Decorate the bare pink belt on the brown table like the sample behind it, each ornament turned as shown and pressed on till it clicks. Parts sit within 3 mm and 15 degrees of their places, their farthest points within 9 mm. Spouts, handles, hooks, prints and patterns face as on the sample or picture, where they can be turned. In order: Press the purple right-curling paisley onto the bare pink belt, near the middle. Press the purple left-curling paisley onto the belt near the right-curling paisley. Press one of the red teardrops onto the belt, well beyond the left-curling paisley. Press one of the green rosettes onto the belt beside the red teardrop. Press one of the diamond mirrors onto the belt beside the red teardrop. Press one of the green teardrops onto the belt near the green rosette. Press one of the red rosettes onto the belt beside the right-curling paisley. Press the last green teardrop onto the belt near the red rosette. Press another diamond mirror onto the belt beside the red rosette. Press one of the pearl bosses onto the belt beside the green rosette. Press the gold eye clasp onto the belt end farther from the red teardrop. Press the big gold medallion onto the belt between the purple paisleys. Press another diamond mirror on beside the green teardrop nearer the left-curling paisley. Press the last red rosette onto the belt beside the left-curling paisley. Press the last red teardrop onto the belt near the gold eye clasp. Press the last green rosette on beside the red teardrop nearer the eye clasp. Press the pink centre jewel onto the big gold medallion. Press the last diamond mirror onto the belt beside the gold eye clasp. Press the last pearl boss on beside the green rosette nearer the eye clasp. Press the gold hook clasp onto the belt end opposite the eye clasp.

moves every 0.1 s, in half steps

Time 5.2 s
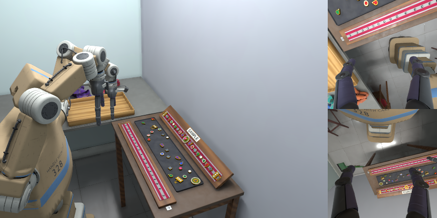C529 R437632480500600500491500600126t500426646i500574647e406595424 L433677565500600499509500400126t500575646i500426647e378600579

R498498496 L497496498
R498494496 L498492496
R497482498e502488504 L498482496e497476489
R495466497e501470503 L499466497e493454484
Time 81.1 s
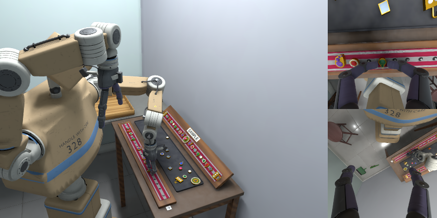C529 R459601429500600500523500597126t500426646i500574647e406557397 L486729504500600500538500407019t500519628i500483629e489634550

L523478509500490500500t500502501i500497501
L553480519500480500500t500501501
L581486528500470500500i500498501
L594496533500466500500t500501501
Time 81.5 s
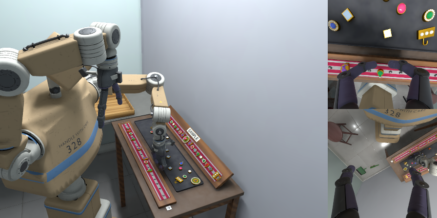C529 R459601429500600500523500597126t500426646i500574647e406557397 L499727509500600500553500415023t500520629i500481630e489632554

L592506532501466498500i500499501
L567518525501474498500
L539524513501484498500
L511524502
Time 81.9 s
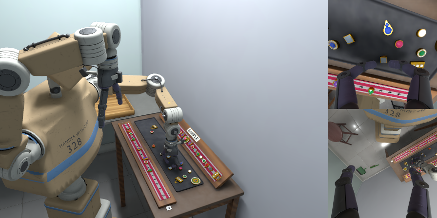C529 R459601429500600500523500597126t500426646i500574647e406557397 L511731513500600500566500424025t500521630i500480630e489633554

L496518495
L493510496
L495502497
hold
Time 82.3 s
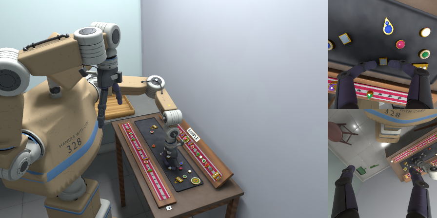C529 R459601429500600500523500597126t500426646i500574647e406557397 L511733512500600500565500424025t500521630i500480631e489635553

hold
L498502499t500494500i500505500
L499506497
L499506497i500505500
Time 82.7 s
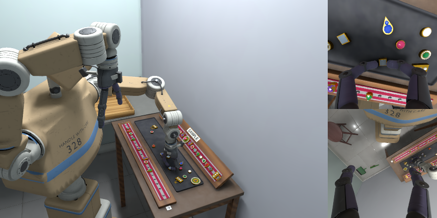C529 R459601429500600500523500597126t500426646i500574647e406557397 L511734512500600500565500424016t500516630i500483631e489636552

Lt500497500i500505500
Lt500498500i500504500
Lt500498500
Lt500499498i500505497
hold
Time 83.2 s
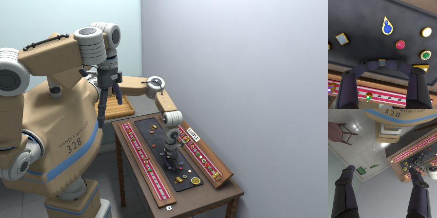C529 R459601429500600500523500597126t500426646i500574647e406557397 L511735512500600500565500424012t500515630i500486631e489636552

L497496501t500497498i500506497
L497492498i500506498
L497484498t500495498i500507497
L496474500500498500500i500508497
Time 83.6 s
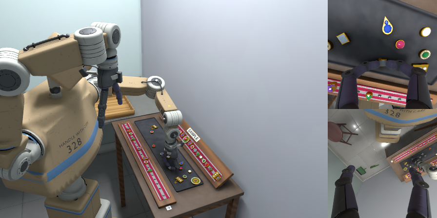C529 R459601429500600500523500597126t500426646i500574647e406557397 L511734512500600500565500424012t500515630i500487631e489636552

L487464499500494500500t500494497i500509496
L470460499500488500500i500510495
L437468498500472500500t500493496i500511494e495484520
L407476497500458500500t500492496i500512494
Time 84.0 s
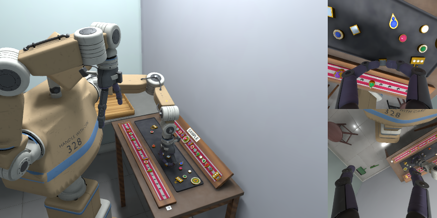C529 R459601429500600500523500597126t500426646i500574647e406557397 L504727512501600500573500432012t500515630i500487631e488632556

L394488496500452500500i500512493e495500516
L393498498499452502500t500491495i500513492e499500506
L420502498499464502500i500514492e501500498
L451504497499478502500
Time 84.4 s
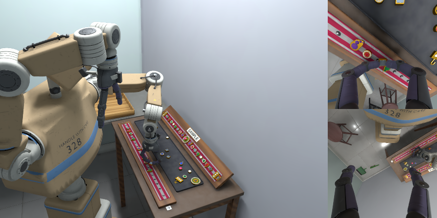C529 R459601429500600500523500597126t500426646i500574647e406557397 L485726512501600500590499457012t500515630i500487631e487632559

L478506499501490503500i500513492
L491504499i500513493
Lt500492496
Li500512493
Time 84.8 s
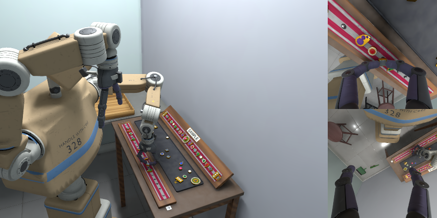C529 R459601429500600500523500597126t500426646i500574647e406557397 L482727512500600500592500461012t500515630i500487631e487633558

hold
hold
L498502499t500493496i500511494
L501508498
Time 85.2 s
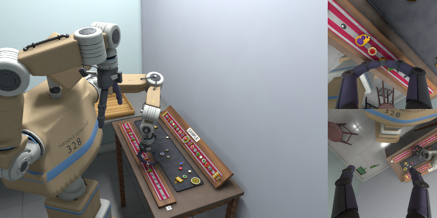C529 R459601429500600500523500597126t500426646i500574647e406557397 L482727512500600500592500461011t500515631i500487631e487633558

L499510497
L498510499
L498508499
L498508499
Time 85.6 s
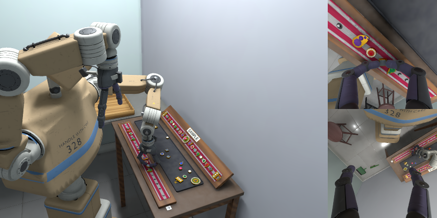C529 R459601429500600500523500597126t500426646i500574647e406557397 L482730512500600500592500461011t500515631i500487631e487635558

L498514499
L498518499
L498516499t500492496i500513494
Lt500489495i500519491
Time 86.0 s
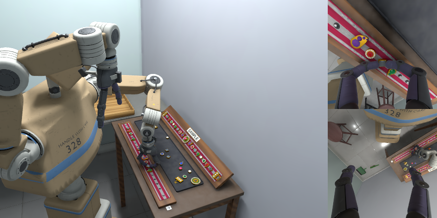C529 R458601429500600500523500597126t500426646i500574647e406557397 L482731512500600500592500461012t500515628i500486629e487636558

L496514500t500485492i500525486
Lt500484491i500526484
L496512500t500488494i500521489
L497504501t500496498i500508497
L498494499t500501500i500500501
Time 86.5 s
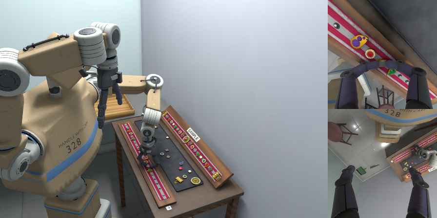C529 R459601429500600500523500597126t500426646i500574647e406557397 L482731512500600500592500461012t500515628i500486629e487636558

L498488499t500503500i500497500
L500482500t500504500i500496500
L501478510501504498500
L507478527500510500500t500503501i500497501
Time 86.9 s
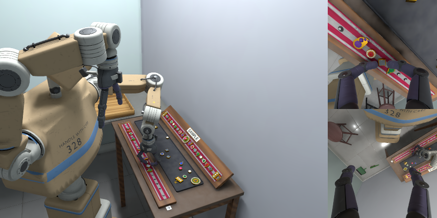C529 R459601429500600500523500597126t500426646i500574647e406557397 L483728513500600500591500459019t500519629i500482629e487634559

L519482559500520500500t500502501i500497501
L533486591500528500500t500502501
L543492617500536500500
L548496629500542500500
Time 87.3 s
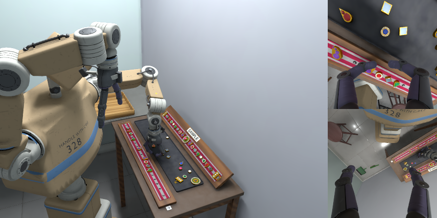C529 R459601429500600500523500597126t500426646i500574647e406557397 L491726533500600499581500441024t500521630i500480630e480631575

L550498637501544498500e440484581
L550496637501546498500
L549496632503544499500
L548498634503544499500
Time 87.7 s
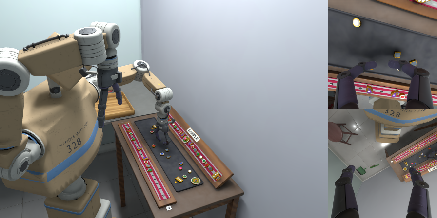C529 R459601429500600500523500597126t500426646i500574647e406557397 L500726558500600499562500422024t500521630i500480630e467628590

L545502623501542498500
L539508608501538498500
L527516573503526499500
L515524541503516499500
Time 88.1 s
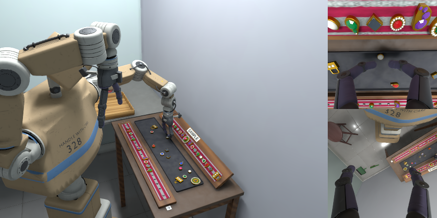C529 R459601429500600500523500597126t500426646i500574647e406557397 L509729581500600499540500408024t500521630i500480630e464629592

L503524515
L493518500
L491508495
hold
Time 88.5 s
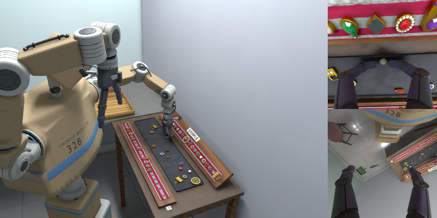C529 R459601429500600500523500597126t500426646i500574647e406557397 L508733582500600500538500407024t500521630i500480630e465631591

L497498498
hold
Lt500494500i500504500
L497500498
L497506498i500504500
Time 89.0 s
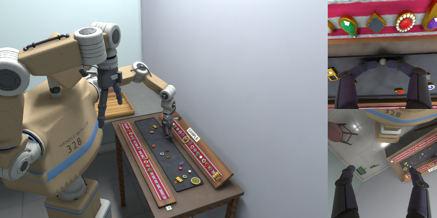C529 R459601429500600500523500597126t500426646i500574647e406557397 L508734582500600500538500408016t500516630i500483630e465631592

Lt500497500i500504500
L499500497i500504500
Lt500498500i500504500
Lt500499500i500501500
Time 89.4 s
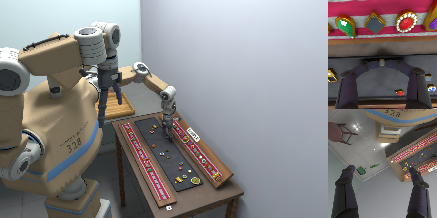C529 R459601429500600500523500597126t500426646i500574647e406557397 L509735581500600500538500408011t500514630i500486630e466632591

Lt500499499i500504498
L497496498t500499498
L496486500t500498498i500506497
L496472500t500497499i500505498
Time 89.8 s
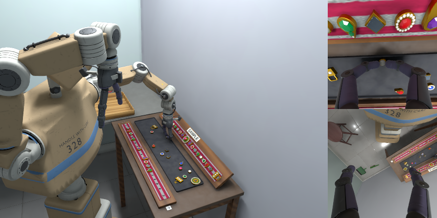C529 R459601429500600500523500597126t500426646i500574647e406557397 L508733582500600500538500407011t500514629i500487630e465631591

L487462499500496500500t500496499i500506498
L472460496500490500500t500495498i500507497
L440466496500478500500i500508496
L411476495500468500500t500494497i500509496
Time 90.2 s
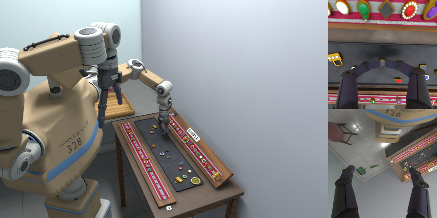C529 R459601429500600500523500597126t500426646i500574647e406557397 L500726581501600500548500412011t500514630i500487630e459629596

L387486492500458500500t500493496i500510495
L374494490500454500500
L370498489499454502500t500492496i500512494
L368498488499452502500t500492495i500513493
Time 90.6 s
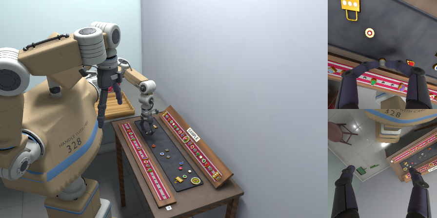C529 R459601429500600500523500597126t500426646i500574647e406557397 L478726580501600500571500429011t500514630i500487631e439630606

L380498491499456502500t500491495
L396500493499462502500i500514491
L425502494499472502500t500490494i500515491e439504506
L456504496499484502500i500516491e464508502
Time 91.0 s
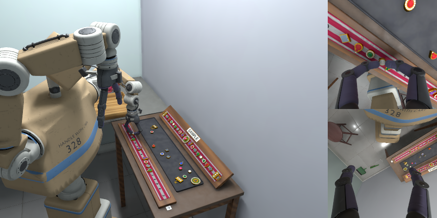C529 R458601429500600500523500597126t500426646i500574647e406557397 L456726578501600500588499452011t500514630i500487631e421631609

L481504496t500489493i500517490
L494504499i500516490
hold
L498498499500500500500i500516491
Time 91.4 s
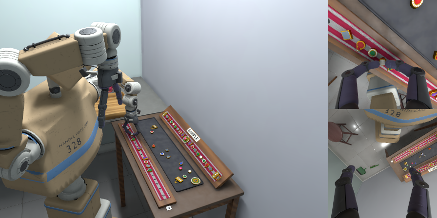C529 R459601429500600500523500597126t500426646i500574647e406557397 L455727578500600500588500453011t500514630i500487631e420632609

Lt500490494i500515491
hold
hold
L499502497
L499508495
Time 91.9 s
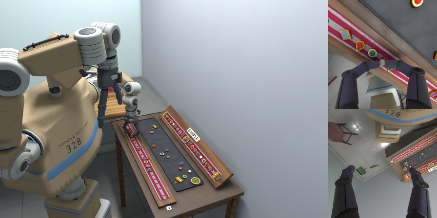C529 R459601429500600500523500597126t500426646i500574647e406557397 L455728578500600500588500453011t500514630i500487631e420632609

L499510495
L499508497
L498508499
L497508501
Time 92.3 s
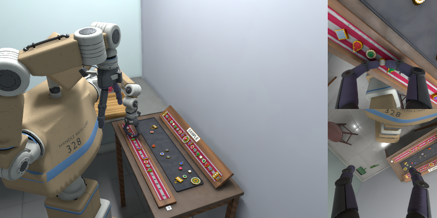C529 R459601429500600500523500597126t500426646i500574647e406557397 L455730578500600500588500453011t500514630i500486631e422632609

L498512499
L497518498
L497518498t500489494i500517491
Lt500486492i500523487
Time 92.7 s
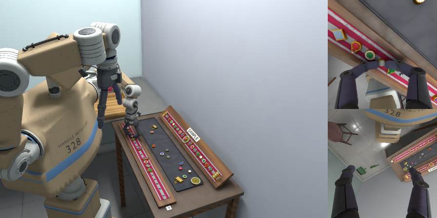C529 R459601429500600500523500597126t500426646i500574647e406557397 L455731578500600500588500453012t500513628i500485628e423632609

Lt500484492i500526486
Li500527485
L496512500t500488494i500521490
L497504498t500496498i500508497
L498494499t500501500i500500501
L498488499t500503500i500497500
L498482499t500505500i500495500
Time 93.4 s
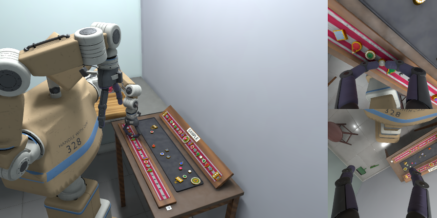C529 R459601429500600500523500597126t500426646i500574647e406557397 L456731578500600500588500453012t500514628i500485629e422632609

L502478504500504500500t500515501i500485501
L514478515500508500500t500514501i500487501
L535482536500514500500t500511501i500490501
L553486556500520500500t500505501
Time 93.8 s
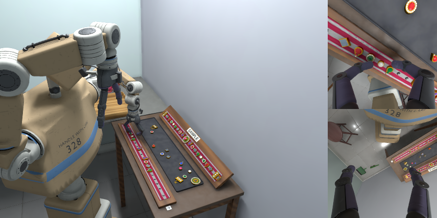C529 R459601429500600500523500597126t500426646i500574647e406557397 L459727582500600500586500448040t500529629i500472630e421631609

L568490570500528500500i500498501
L577494579501532498500t500501501
L578496582503532499500
L578496582503532499500
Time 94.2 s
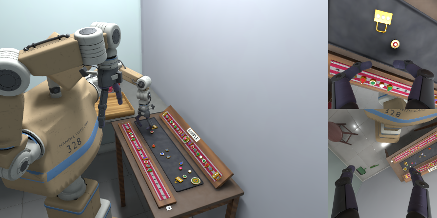C529 R459601429500600500523500597126t500426646i500574647e406557397 L474726597500600499573500432044t500531630i500470631e429630608

L574500575501530498500
L562508564501526498500
L545518547503518499500
L525524528504512498500
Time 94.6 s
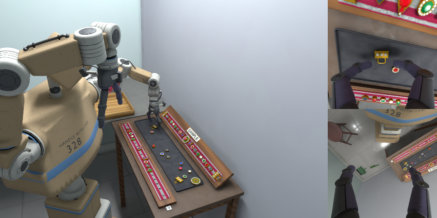C529 R459601429500600500523500597126t500426646i500574647e406557397 L488729611500600499559499420044t500531630i500470631e442631605

L506524510
L492518498
L491508495
L495500497
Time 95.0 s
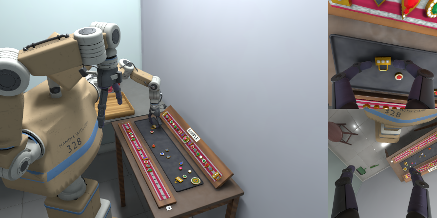C529 R459601429500600500523500597126t500426646i500574647e406557397 L488733612500600500558500418044t500531630i500470631e444632604

L497498498500500500500
hold
Lt500493500i500505500
L499500497
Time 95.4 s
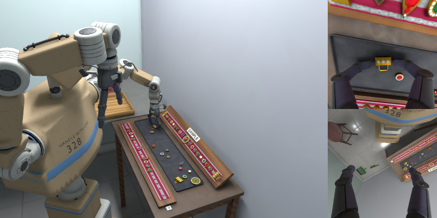C529 R459601429500600500523500597126t500426646i500574647e406557397 L488733612500600500557500418043t500530630i500471631e444632604

L501506498500502500500i500505500
L499504497t500497500i500505500
Lt500498500i500505500
hold
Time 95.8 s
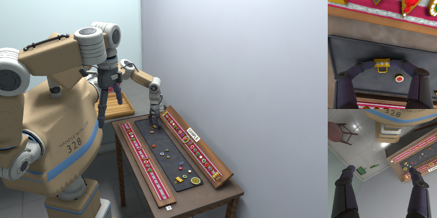C529 R459601429500600500523500597126t500426646i500574647e406557397 L489734612500600500557500418031t500524631i500476631e445632604

Lt500499498i500505498
L498498499
Lt500497498i500506498
L498496499i500506498
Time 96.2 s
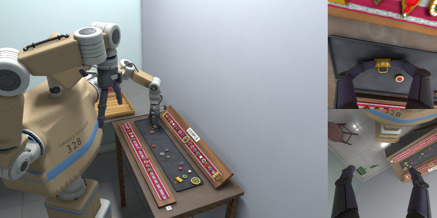C529 R459601429500600500523500597126t500426646i500574647e406557397 L489735612500600500557500418030t500525630i500478630e445632604

L497492498t500495499
L497484498t500495498i500508497
L498474496t500494498i500509497
L499466486500496500500t500493497i500510496
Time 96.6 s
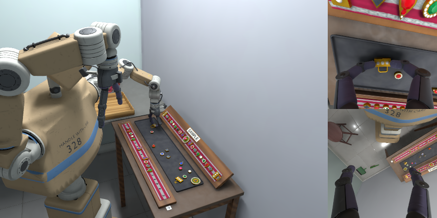C529 R459601429500600500523500597126t500426646i500574647e406557397 L489731612500600500557500418030t500524630i500478631e444631604

L499462469500492500500i500511496
L505466436500484500500t500492497i500512495
L508474403500474500500i500513494
L509484376500468500500t500491496i500514494
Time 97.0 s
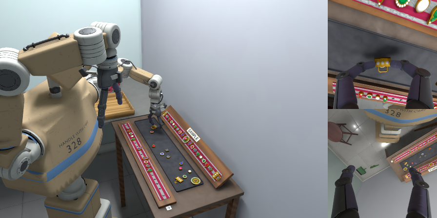C529 R459601429500600500523500597126t500426646i500574647e406557397 L490726597501600500568500427030t500524630i500478631e443630605

L511492361500464500500t500490495i500515493e552496482
L510498358500462500500e565496471
L510496358500462500500t500489495i500516492e577498459
L510496355497462501500i500517492e586502448
